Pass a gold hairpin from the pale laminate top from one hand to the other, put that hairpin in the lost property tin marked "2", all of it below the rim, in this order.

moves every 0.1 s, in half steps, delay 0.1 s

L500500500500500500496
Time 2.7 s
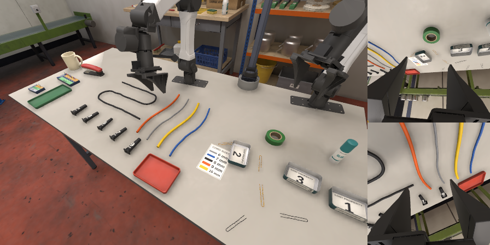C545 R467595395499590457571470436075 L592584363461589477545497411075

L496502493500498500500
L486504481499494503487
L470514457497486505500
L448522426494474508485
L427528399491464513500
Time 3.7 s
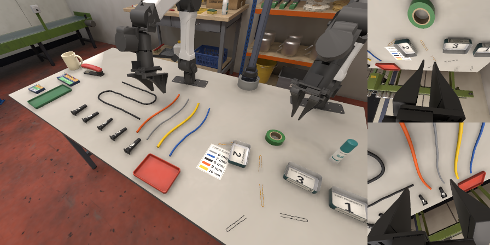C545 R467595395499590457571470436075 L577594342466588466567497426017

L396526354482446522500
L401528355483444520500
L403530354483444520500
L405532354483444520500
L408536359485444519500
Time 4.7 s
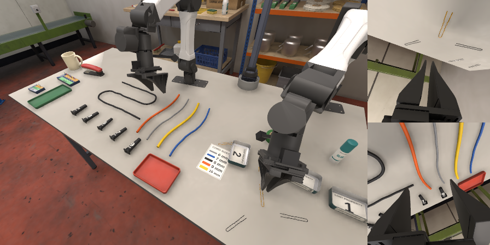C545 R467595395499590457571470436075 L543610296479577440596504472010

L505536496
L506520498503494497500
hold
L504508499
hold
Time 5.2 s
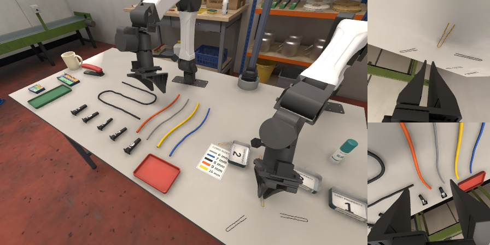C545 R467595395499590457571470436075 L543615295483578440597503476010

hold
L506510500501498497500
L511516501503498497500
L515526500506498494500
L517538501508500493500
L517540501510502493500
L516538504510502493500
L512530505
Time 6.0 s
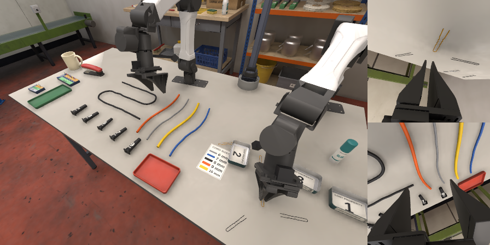C545 R467595395499590457571470436075 L545619294485580442597502477010

hold
hold
hold
L502512506503504497500
L500516506505504496500
L500520506
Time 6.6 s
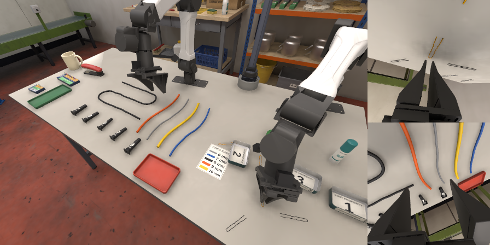C545 R467595395499590457571470436075 L546622294486582444597501477010

L500520506505502496500
hold
L501510504
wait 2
L499500503502502499500
L499494503500502500500
L497492503
L495494506
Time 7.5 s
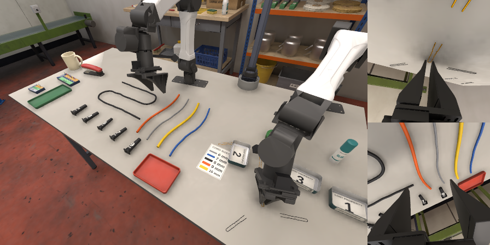C545 R467595395499590457571470436075 L546624295487583445597500476010

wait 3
L501498502
hold
L499496503500502500500
L499498503
L497504503502502499500
L497512503
hold
L499512503
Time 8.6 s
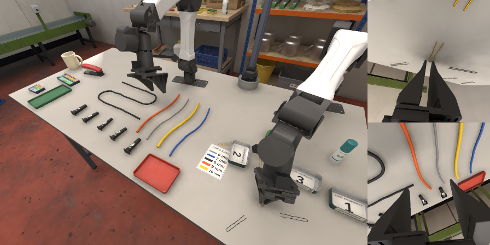C545 R467595395499590457571470436075 L545624295486583445597500476010

L499510503502502499500
hold
hold
L504510501
L510510499
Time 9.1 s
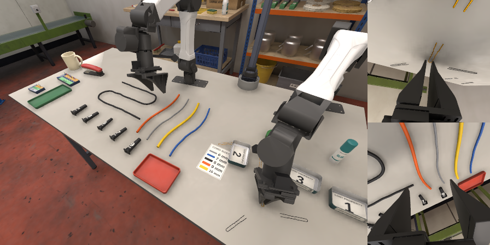C545 R467595395499590457571470436075 L545624295487583445597500476010

L516508499
L518508499502502499497
L523508499
L525508501503502497497
L528508502
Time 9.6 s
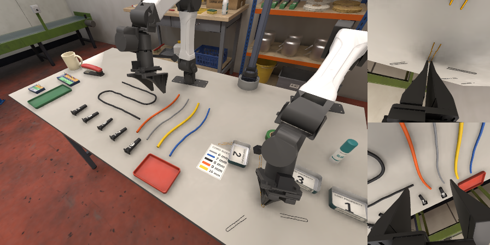C545 R467595395499590457571470436075 L547624294485582444597501476000

L526508502
hold
hold
L520502504
L520494504503502491500
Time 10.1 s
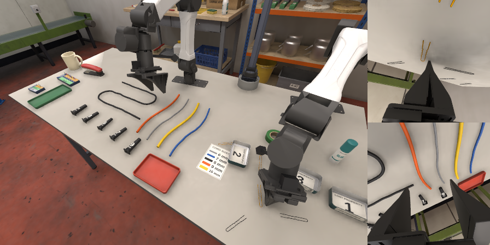C545 R467595395499590457571470436075 L548624293484582445597503476000

L520484504
L518472505
L514468504
L509470503
L509478503
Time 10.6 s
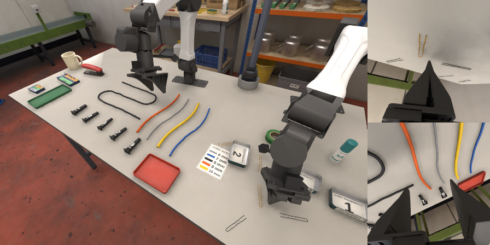C545 R467595395499590457571470436075 L549621293485583446597501475000

hold
hold
hold
L498490501496500499506
L489488499492498500510
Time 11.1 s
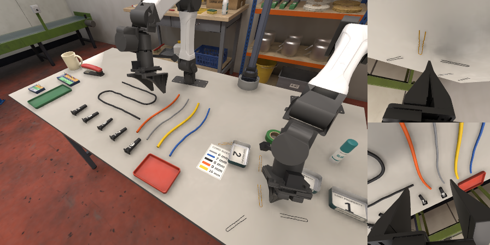C545 R467595395499590457571470436075 L550620294486583447597501475000

L474486498486496502500
L459488496480494504500
L460498493482494503500
L474510489
L488518487492494500500
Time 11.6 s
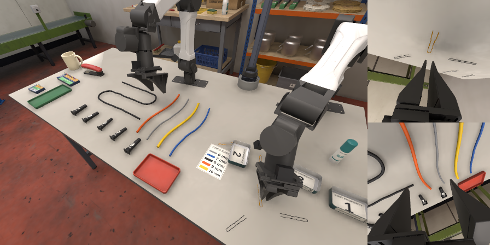C545 R467595395499590457571470436075 L545619295485580442597500475010

L495518489496494499500
L498512492497496499500
hold
hold
hold
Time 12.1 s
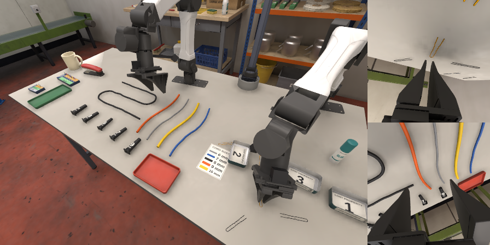C545 R467595395499590457571470436075 L544621294487579440597498476010

L498508494
L498514494499498498500
L498518494
L498516494
L498512494
hold
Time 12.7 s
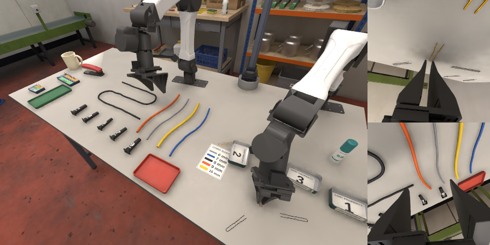C545 R467595395499590457571470436075 L544623294488580441597498476010

hold
L499504496
hold
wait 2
L501506497499498498500
hold
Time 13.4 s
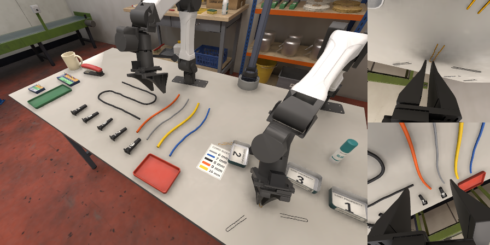C545 R467595395499590457571470436075 L543624294487580441597498476010

hold
L501506497
hold
hold
L508506500
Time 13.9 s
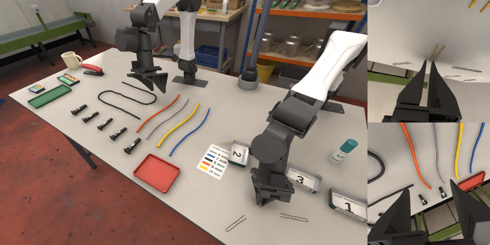C545 R467595395499590457571470436075 L543624294487579440597498476010

L516506497
L520506496
L522506497502498499497
L527506498
L529506497
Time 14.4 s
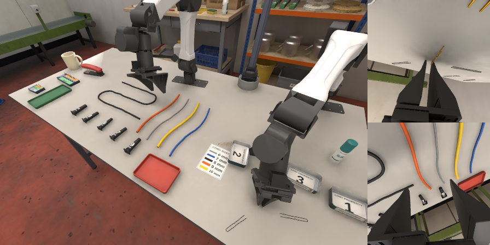C545 R467595395499590457571470436075 L544624293487579440597499477010

L529506499503500495500
L527504498
hold
L516504504503502495497
L512500505
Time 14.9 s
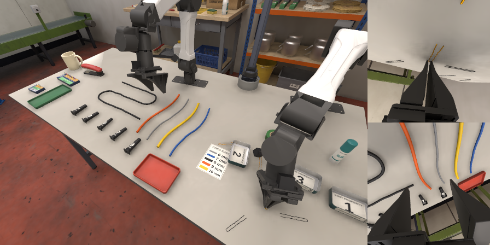C545 R467595395499590457571470436075 L547624292487579440598499478004

L510492505
L510480505
L511470507
L506464506
L506470505
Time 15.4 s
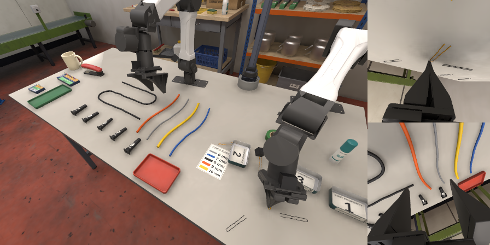C545 R467595395499590457571470436075 L549622292488579440598498478000

L506480506
hold
hold
hold
L506498505502508499510
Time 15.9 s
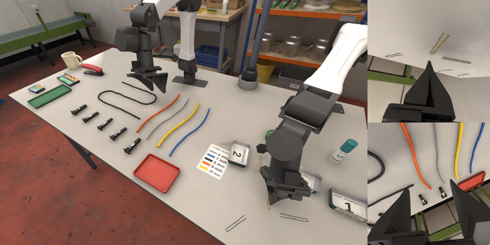C545 R467595395499590457571470436075 L549619292488579440598498478000

L510502505503514501500
L513506507503520503500
L508506506502522506500
L495506497
L484506488498514507500
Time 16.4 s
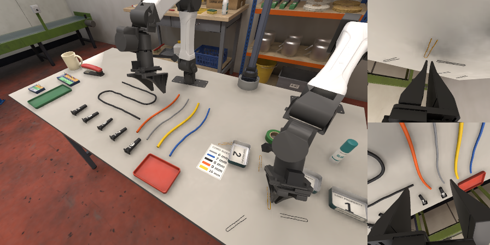C545 R467595395499590457571470436075 L552621294486581443596497473010

L481504485
hold
hold
hold
L497506497500502500500
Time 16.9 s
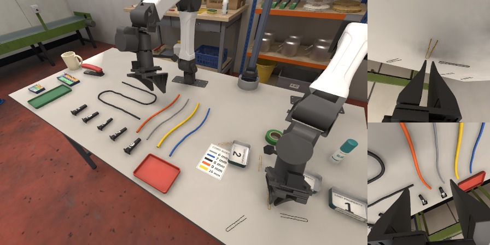C545 R467595395499590457571470436075 L551622293482581444595500468010

L497514499501500497500
L497518499
L497518499503500497500
hold
L500508500
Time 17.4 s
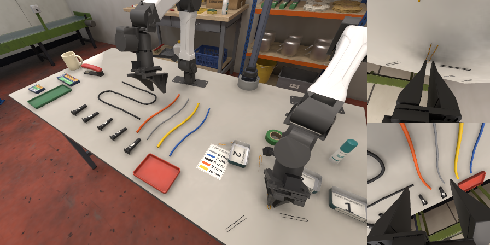C545 R467595395499590457571470436075 L550624293482581444595499468010

L503508503
hold
L503506503
L501498502500500500500
L500492500
L500490500
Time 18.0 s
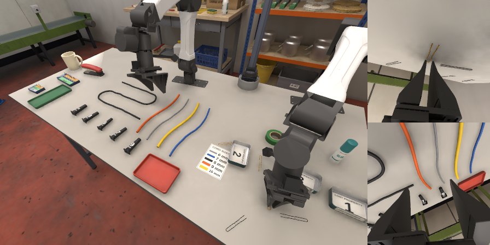C545 R467595395499590457571470436075 L550624292482581444595499468010

L500490500498500501497
hold
hold
L500496500500500500504
hold
